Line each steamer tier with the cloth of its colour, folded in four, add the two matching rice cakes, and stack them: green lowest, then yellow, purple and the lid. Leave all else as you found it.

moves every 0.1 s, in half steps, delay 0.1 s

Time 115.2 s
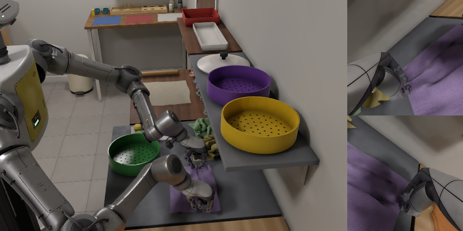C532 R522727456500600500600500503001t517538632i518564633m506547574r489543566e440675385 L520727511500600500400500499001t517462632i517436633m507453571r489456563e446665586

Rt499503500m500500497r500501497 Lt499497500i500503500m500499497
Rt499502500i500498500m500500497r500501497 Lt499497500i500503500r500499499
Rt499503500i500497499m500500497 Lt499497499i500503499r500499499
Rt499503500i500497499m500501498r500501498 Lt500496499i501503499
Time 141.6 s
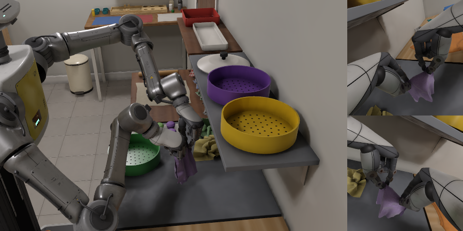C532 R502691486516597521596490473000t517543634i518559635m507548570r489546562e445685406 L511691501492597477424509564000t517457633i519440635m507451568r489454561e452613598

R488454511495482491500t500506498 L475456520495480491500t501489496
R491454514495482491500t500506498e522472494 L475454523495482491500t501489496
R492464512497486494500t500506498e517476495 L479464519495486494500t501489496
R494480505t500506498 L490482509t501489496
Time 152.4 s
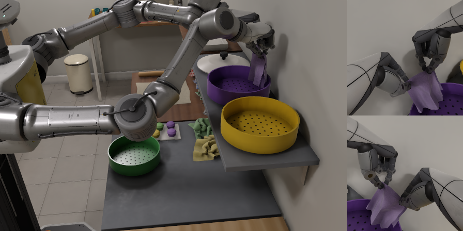C532 R572605506536589529585456530000t517543635i517559636m507548570r489546562e475618434 L570605525542588479411545512000t517456633i519440635m507451568r489454560e452591587

R510516499502500496500 L511516501500500497500t501489496
R504514499501500499500 L503514500500500500500t501489496
R494514500500500503500 L494512500500500503500t501489496
R486512499500500506500 L486514499500500506500t501489496
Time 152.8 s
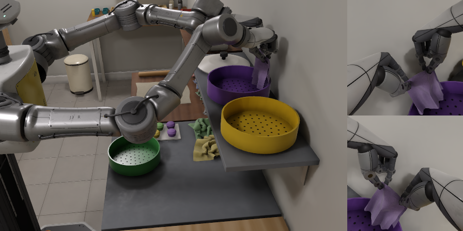C532 R574609506537588529584455529000t517543635i517559636m507548570r489546562e475620434 L572609525542588479411545512000t517456633i519440635m507451568r489454560e454594586

R482512498498500507500e501500499 L480514499500500506500t501489496
R479514498500500508500e499498496 L479514498500500508500t501489496e499498499
R479516498499500511500 L479516498499500511500t501489496e499492496
R479518498499500511500 L478518496498500513500t501489496e502498496
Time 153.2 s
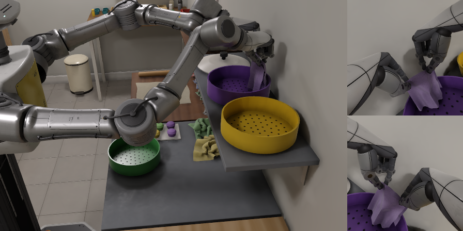C532 R571612506532590529587460529000t517543635i517559636m507548570r489546562e475621432 L569612525537590478409540512000t517456633i519440635m507451568r489454560e453594587

R478520496498500513500 L475518496498500513500t501489496
R475520496498500513500 L476520497499500511500t501489496
R473520497498500513500 L476518497499500511500t501489496
R476518497498500513500 L473518497498500513500t501489496
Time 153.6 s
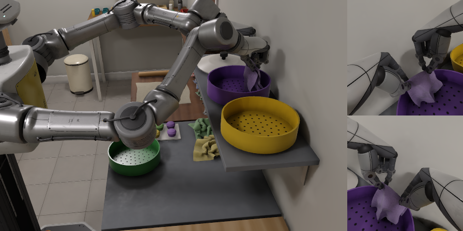C532 R566617506524593528590468530000t517543635i517559636m507548570r489546562e475622431 L564617524530593478406533512000t517456633i519440635m507451568r489454560e452593589

R476518497499500511500 L473518497498500513500t501489496
R476518497499500511500 L476520497499500511500t501489496
R478518496499500511500 L479518498499500511500t501489496
R479516498498500510500 L479518498499500511500t501489496
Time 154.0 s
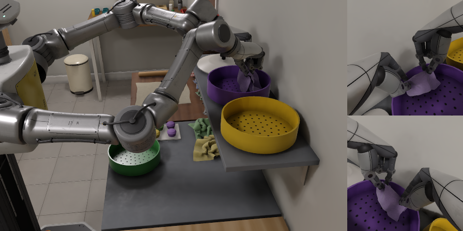C532 R562621505517595527592475530000t517543635i517559636m507548570r489546562e475624429 L560621524522595476404525511000t517456633i519440635m507451568r489454560e452593591

R479518498498500510500 L479518498501500510500t501489496
R479516498498498510500 L479518498500500508500t501489496
R479516498498498510500 L479516498500500508500t501489496
R482514498500500508500 L479516498498500510500t501489496
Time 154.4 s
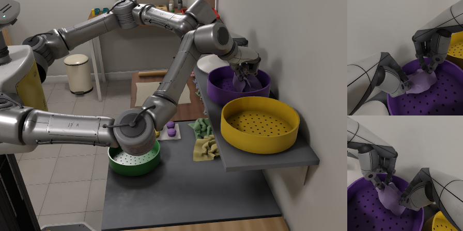C532 R558625505510596526594482531000t517543635i517559636m507548570r489546562e474626428 L556625523515596476402518511000t517456633i519440635m507451568r489454560e451594592

R482516498499500511500 L480516499499500511500t501489496
R480516496499500511500 L482514498499500511500t501489496
R479516498498500510500 L480514496500502508500t501489496
R479514498500500508500 L479514498500500508500t501489496
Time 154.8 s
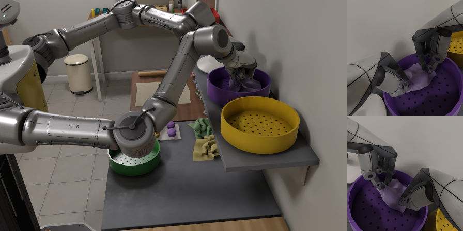C532 R554629504503597526595489530000t517543635i517559636m507548570r489546562e474627428 L552629523508597475401511511000t517456633i519440635m507451568r489454560e451594592

R480514499498500507500 L479514498500500508500t501489496e500498497
R480514499498500507500 L480512499500500506500t501489496e501500499
R480512499500500506500 L482512498500500506500t501489496
R480512496500500506500 L480514496500500506500t501489496
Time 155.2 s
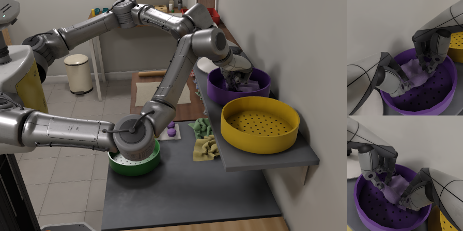C532 R550633504498597525595494530000t517543635i517559636m507548570r489546562e474629427 L548632523503597475401506511000t517456633i519440635m507451568r489454560e450594594

R480514496500500506500 L480514496500500506500t501489496
R482514498500500506500 L480512499500500506500t501489496
R480512499498500507500 L480512499498500507500t501489496
R485506498500498506500 L486508499t501489496
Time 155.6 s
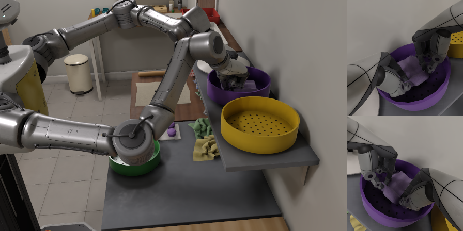C532 R546636504494597525595498530000t517543635i517559636m507548570r489546562e474631425 L544636522499597475401502511000t517456633i519440635m507451568r489454560e450595595

R492502500 L492504500t501489496
Lt501489496
Lt501489496
Lt501489496
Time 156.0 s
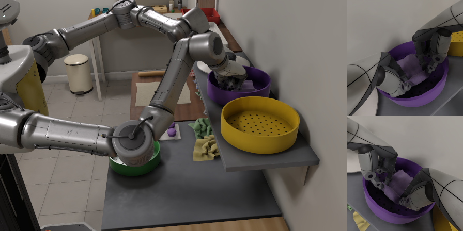C532 R545637504492597525595500531000t517543635i517559636m507548570r489546562e473632425 L543637522498597474401500511000t517456633i519440635m507451568r489454560e450595596

Lt501489496
Lt501489496
Lt501489496
R496500498 L496498498t501489496
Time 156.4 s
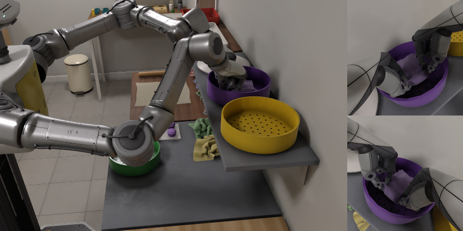C532 R545637504492597525595500531000t517543635i517559636m507548570r489546562e473632425 L543637522498597474401500511000t517456633i519440635m507451568r489454560e450595596

R492502497 L490502498t501489496
R487504498 L487504498t501489496
R487504498 L487506498t501489496
R489504499 L490504498t501489496
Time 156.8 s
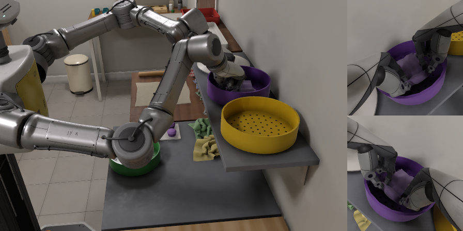C532 R544637503492597525595500531000t517543635i517559636m507548570r489546562e473633424 L542637522498597474401501511000t517456633i519440635m507451568r489454560e449595597

Lt501489496
Lt501489496
L497500500t501489496
Lt501489496
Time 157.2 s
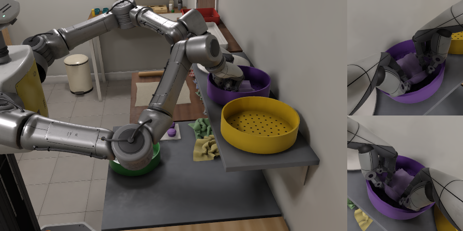C532 R543638503492597525595500531000t517543635i517559636m507548570r489546562e473634423 L541638522498597474401500511000t517456633i519440635m507451568r489454560e449596597

Rt501507498i501493498m500500501r500500501 Lt501491497i501511496m500500501
Rt500501499i500499499m500500502r500499504 Lt500497498i500504498m500501505r500501504
Rt499494499i499505499m499499508r500498507 Lt499506500i499496500m500502510r500502508
Rt499491500i499508500m499500506r500498508 Lt498509501i498493501m500501507r500501508
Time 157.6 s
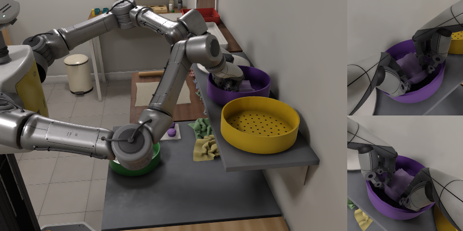C532 R543638503492597525595500531000t517542635i517559636m507548572r489545565e473634423 L541638522498597474401500511000t517457633i518440634m507452570r489454563e449596597

Rt499491500i499509500 Lt498510502i498492502r500501506
Rt499495500i499505500m500500502 Lt498509502i499495501m500500502r500501504
Rm500500502 Lt499506501m500500502
Lm500500502
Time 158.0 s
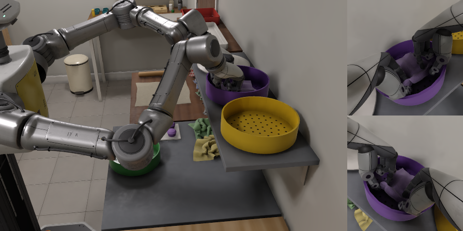C532 R543638503492597525595500531007t516534634i517567635m507548578r489543571e473634423 L541638522497597474401500511007t516467635i517433636m507453577r489456571e449596597

Rm500500502 Lm499500502
Lm499500502
hold
Lt500500499m500500501
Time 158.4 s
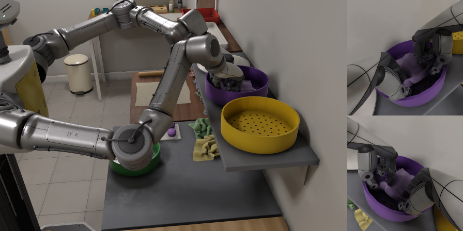C532 R543638503492597525595500531007t516534634i517567635m507547580r489544571e473634423 L541638522497597474401500511010t515469635i517433636m506453580r489457571e449596597

Lt501498500
R497494500 L497494500
R497486500 L496486498t501498500
R497476500 L496476498
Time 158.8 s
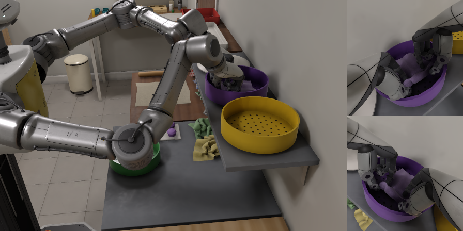C532 R543638503492597525595500531007t516534634i517567635m507547580r489544571e473634423 L541638522497597474401500511008t516467635i517432636m507453580r489457571e449596597

R496470498 L496470498
R493466498 L494466500
R493460498 L493458498
R493452498 L492452500e499476487
